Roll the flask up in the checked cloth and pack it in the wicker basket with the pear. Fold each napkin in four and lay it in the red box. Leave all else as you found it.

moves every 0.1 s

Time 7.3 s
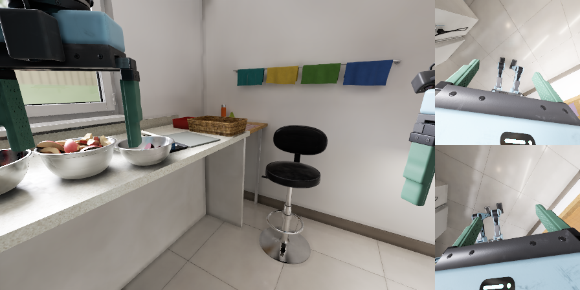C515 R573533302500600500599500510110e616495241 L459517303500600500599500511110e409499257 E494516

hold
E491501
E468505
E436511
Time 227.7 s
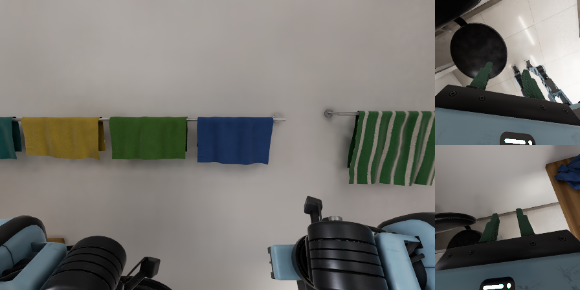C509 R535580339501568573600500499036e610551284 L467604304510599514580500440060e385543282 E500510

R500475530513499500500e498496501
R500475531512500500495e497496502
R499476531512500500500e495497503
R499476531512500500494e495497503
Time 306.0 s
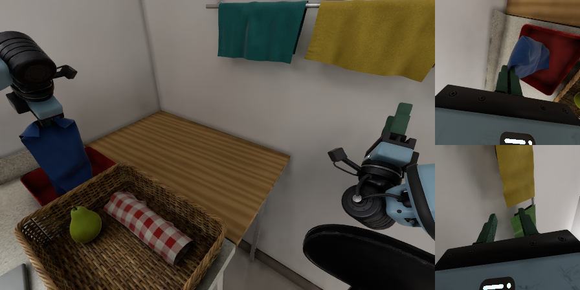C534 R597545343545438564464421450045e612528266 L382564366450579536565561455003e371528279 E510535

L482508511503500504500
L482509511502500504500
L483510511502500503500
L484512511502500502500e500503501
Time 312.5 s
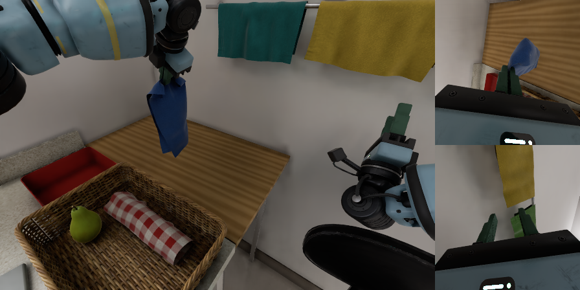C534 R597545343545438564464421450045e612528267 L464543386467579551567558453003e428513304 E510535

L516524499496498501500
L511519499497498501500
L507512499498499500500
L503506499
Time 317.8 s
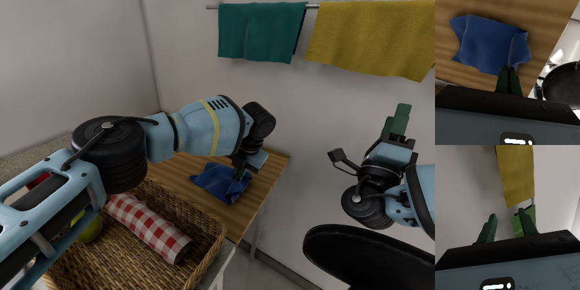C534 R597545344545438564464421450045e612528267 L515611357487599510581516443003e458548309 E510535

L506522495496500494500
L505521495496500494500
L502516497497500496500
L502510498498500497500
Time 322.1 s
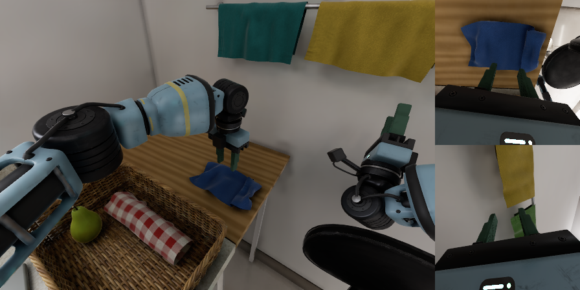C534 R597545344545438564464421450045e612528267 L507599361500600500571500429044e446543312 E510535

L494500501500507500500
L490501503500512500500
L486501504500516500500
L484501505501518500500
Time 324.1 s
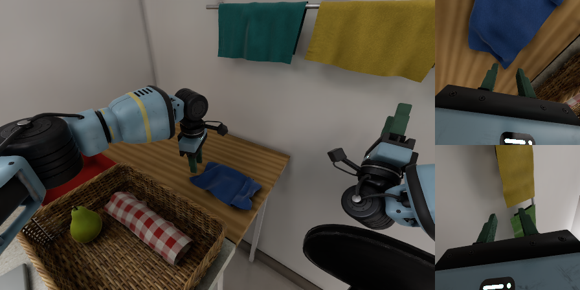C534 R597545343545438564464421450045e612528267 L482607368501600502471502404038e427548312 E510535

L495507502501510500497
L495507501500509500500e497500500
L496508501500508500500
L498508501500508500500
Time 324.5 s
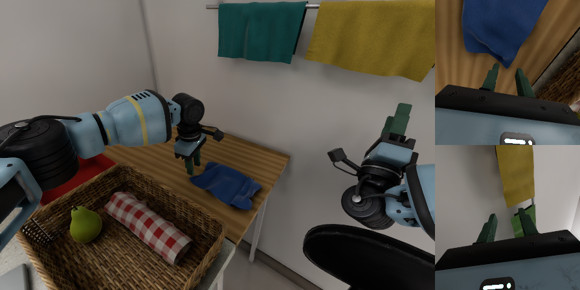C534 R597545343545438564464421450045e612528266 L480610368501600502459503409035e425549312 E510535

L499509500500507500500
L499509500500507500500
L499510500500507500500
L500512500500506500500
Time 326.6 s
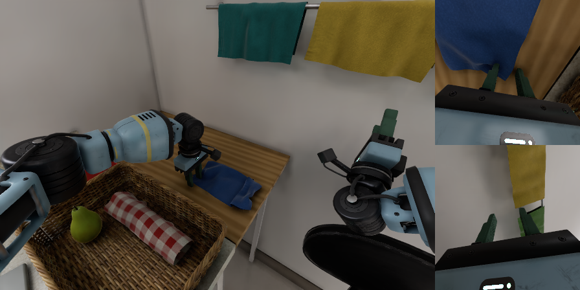C534 R592549343551453572473412462048e615533266 L480624369502600502442503418034e426557312 E510535

R483516500486500509500e501513502
R483515501486500510503e501512502
R482517501486500510500
R481516501486500509500
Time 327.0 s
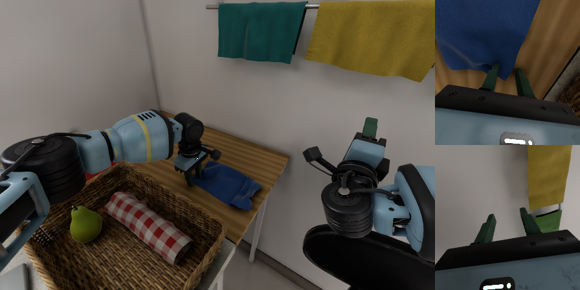C534 R583557343557481580489402484051e615538267 L480624369502600502443503418035e426557312 E510535

R481517501486500509500
R481517501486500510500
R481518501486500510500
R482518502486500510503
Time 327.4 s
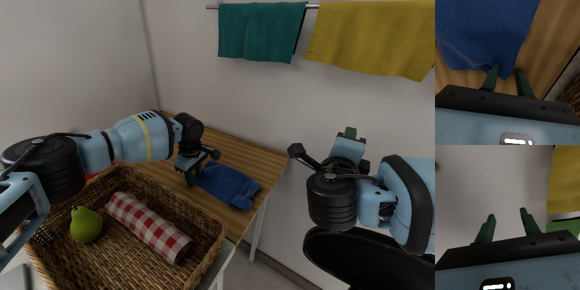C534 R576564344558504581502400503051e611540271 L480624369502600502442503418034e426557312 E510535

R481518502486500510500
R481518502486500509500e490501508
R481518502486500509500e489501508
R481518502486500510500e489504508
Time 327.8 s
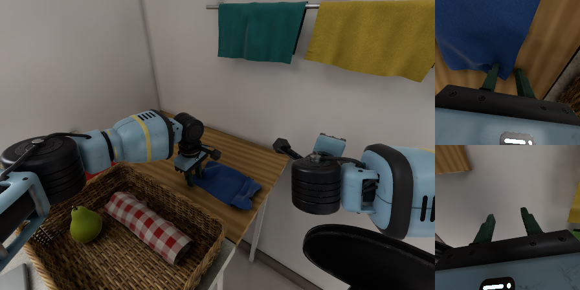C534 R567572344556529578516404524054e607541274 L480624369502600502442503418034e426557312 E510535

R481519502486500510500e490506508
R481519502486500510504e489506508
R479518503486500510500
R478518503485500510505
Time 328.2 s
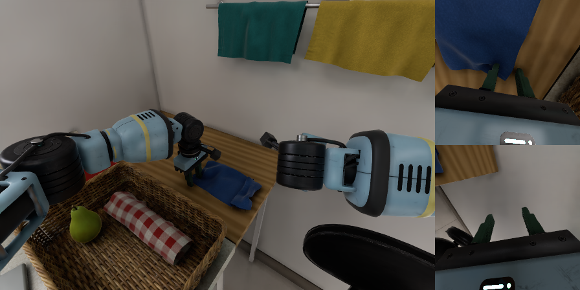C534 R559580345549553569531415543058e601544278 L480624368502600502443503418035e426557312 E510535

R478520503485500511500
R477519503485499511500
R477520503485499510500
R477519504485500510503
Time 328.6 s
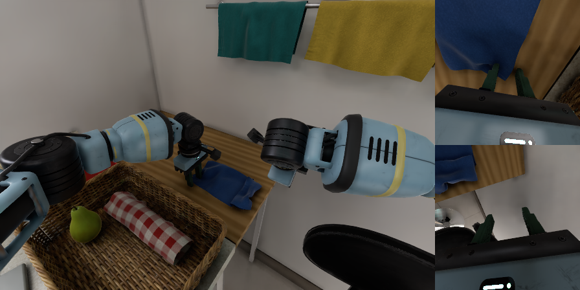C534 R547589347537577552544436563059e595548282 L480624368502600502443503418034e426557312 E510535

R477520504485500511500
R478519503485500511500
R479520503486500510500
R480519504487500509503
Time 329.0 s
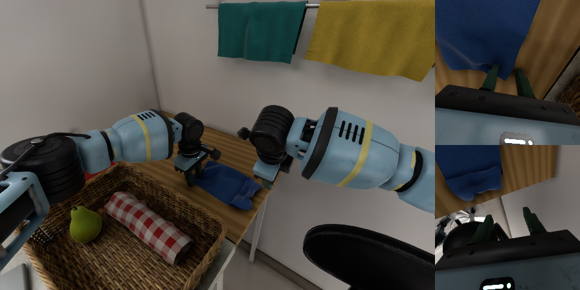C534 R538598348523592533553460575062e587553285 L480624368502600502443503418034e426557312 E510535

R481520504487500509500
R482520504488500509500
R485520504489500508500
R486520504489500507500e481507503
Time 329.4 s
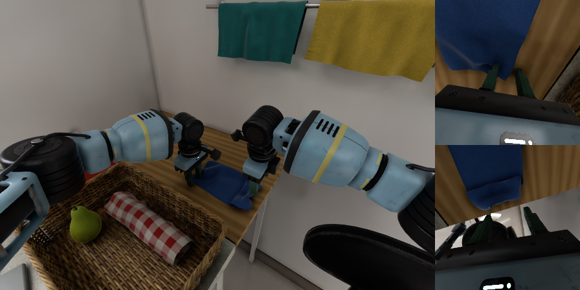C534 R530607350510598515557482580065e578558287 L480624368502600502442503418034e426557312 E510535

R487521504490500507500
R488521504491500506500
R492521503494500504500
R496520502497500503500
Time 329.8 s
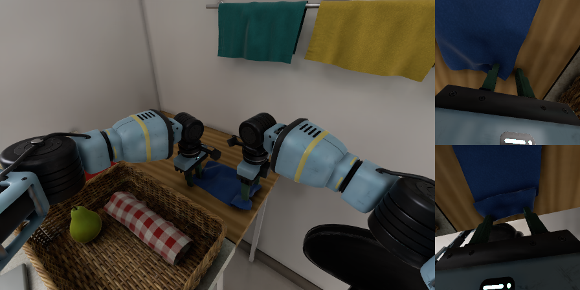C534 R525615351502600502558498582065e570562288 L480624368502600502443503418034e426557312 E510535

R499519501
R500516500
R500511500
R501507500
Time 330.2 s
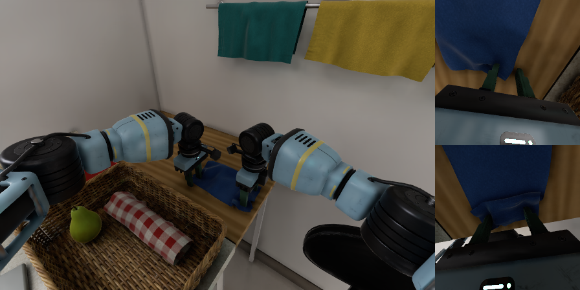C534 R524622351500600500558500582064e569565288 L480624368502600502443503418035e426557312 E510535

R503505499
R504505498
R506505497
R507505496
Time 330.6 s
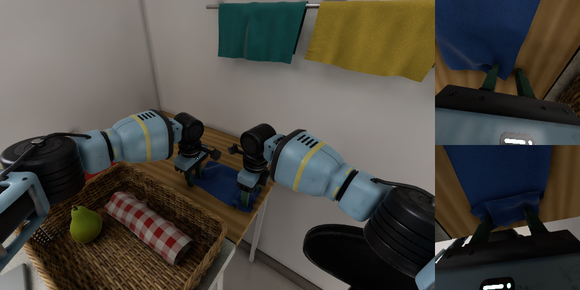C534 R525622351499600501558500582064e570566288 L480624368502600502442503418035e426557312 E510535

R508505495
R508504495
R509504496
R508505496
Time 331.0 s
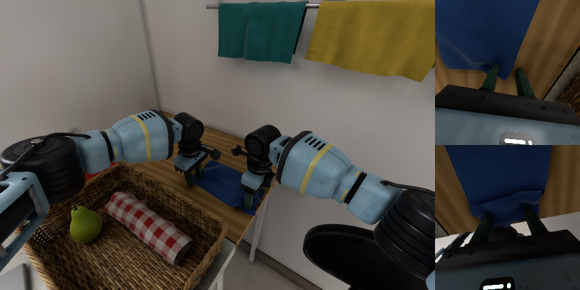C534 R528622349499600500558500582065e574566287 L480624368502600502442503418035e426557312 E510535

R507504496
R507504497
hold
hold
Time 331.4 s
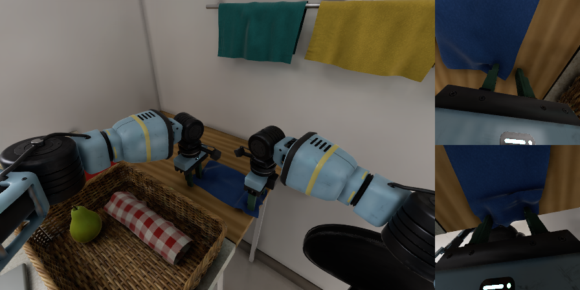C534 R530622348499600501558500582065e577567286 L480624368502600502442503418035e426557312 E510535

hold
R502501500 L500500500
R501497500 L500496500
R500490501 L500490501
R500482501500500499497 L500485501e499489500
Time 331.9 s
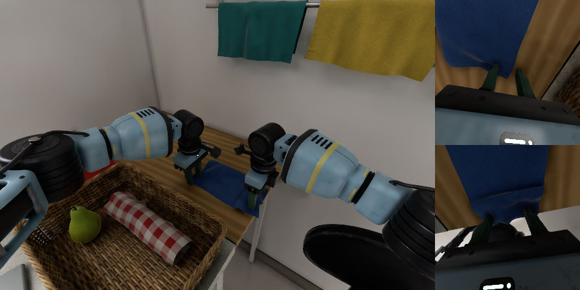C534 R530619348500600500558500582065e577566286 L480621368502600502443503418035e426556312 E510535

R501479499501500499497e502485502 L500485500
R502478499502500498496 L500488499500500500503
R506478498505500496500 L501491500500499500500
R510479497508500494500 L501493500500497500500
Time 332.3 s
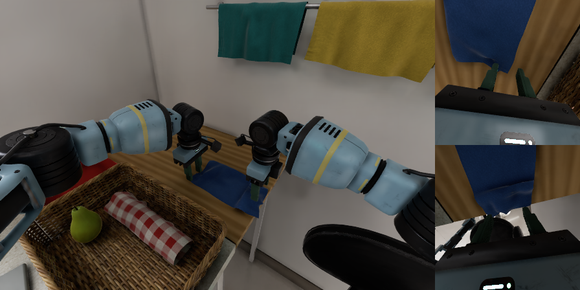C534 R532610347505600506558492581061e579560287 L480616369502600502444503417038e425553312 E510535

R514478496512500492500 L503493500500496500500
R516477495514500491496 L504493500499494500500
R517478494514500490500 L505493500499492500500
R518478495515500489500 L506493500500491500500
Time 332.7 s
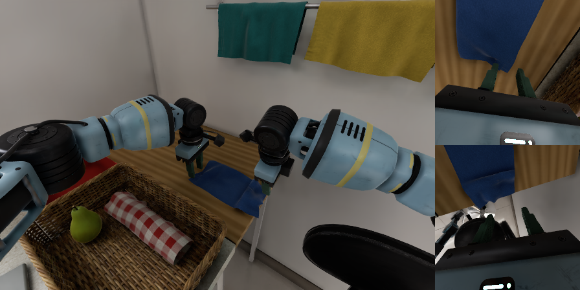C534 R539600345519594527555467577057e588555284 L482613369502600502452502412038e427551312 E510535

R517480495515500490500 L506494500500490500500
R515481495514500490497 L507494500499489500500
R514483496513500491500 L508495500499488500500
R513485497512500492500 L508495500500488500503
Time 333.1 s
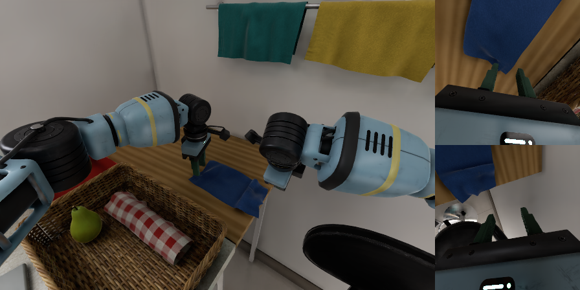C534 R545591343532583546548444567054e595550282 L485610369501600501468502405038e430550313 E510535

R514486498511500491500e509489496 L508496500500487501500
R513486498511500491497e508488496 L508496500499486501500
R514487499512500492500 L508497500499486500500
R514487500512500492500 L509496500500486499500
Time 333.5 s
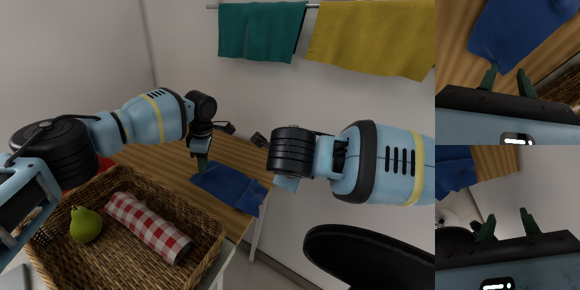C534 R551585342542568560540427556051e599546279 L489608369500600501489501401041e434549313 E510535

R514487500511500492500 L509498499499487500500
R514487500512500492500 L508498499499487500500
R514488500512500491500 L508498499500487500500
R514488500512500492496 L507499500500488500500
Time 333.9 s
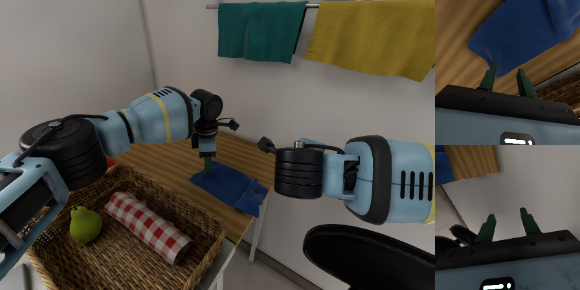C534 R557579342549551571529414541051e602544277 L492607368500600500509500400041e438549313 E510535

R515487500512500492500 L507500500500489500500e508496500
R515488500512500492500 L507500499500489500500
R515487500512501492500 L507499499500489500500
R515486500512501491500 L506500498500489500503
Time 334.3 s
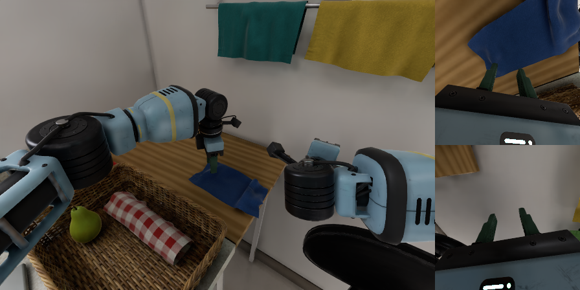C534 R563574342554533577520406527047e605542275 L495607368500600500524500403041e441548313 E510535

R514486500511500491500e506492495 L506501498500490500500
R515486500512500492500e505492495 L507501499500490500500
R516485500512500492500 L507501499500490500500
R516487500511500492500 L506502498500490500500
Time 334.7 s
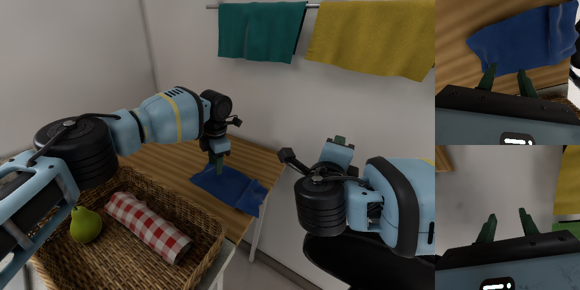C534 R571567342557509581505400507047e608539273 L498608367500600500541500409044e443548312 E510535

R516485501512500492500 L506500498500490500500
R516485501512500491500 L506500498500490500500
R517485500512500491500 L506501499500489500500
R517485501512500492500 L507502499500489500500
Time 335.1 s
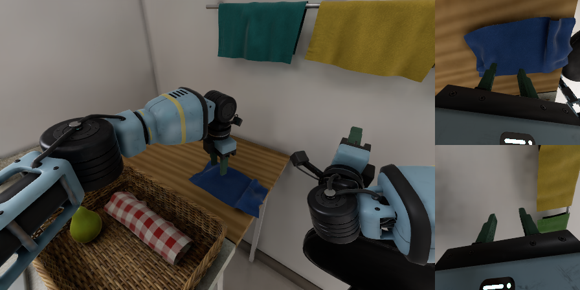C534 R578560342557486581492401489047e612538270 L501608366500600500555500417044e446549312 E510535

R518485502512500492500 L507502498500490500500
R518485502512500492500 L506502498500490500500
R518485501512500492500e511507491 L506502498500490500500
R517485501512500492500e513512490 L506503498500490500503
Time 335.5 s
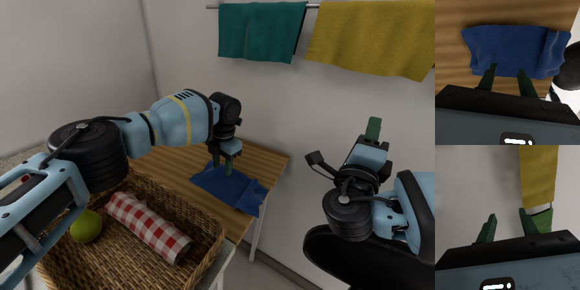C534 R585554343554467577481406473047e616539266 L503609365500600500566500425044e448549312 E510535

R518486501512500492500e512513490 L506504498500489500500
R518485502512500492500e513512489 L506504497500489500500
R518485502512500492500e512512489 L506503498500490500500
R517487502510500492500e510511490 L506504498500491500500
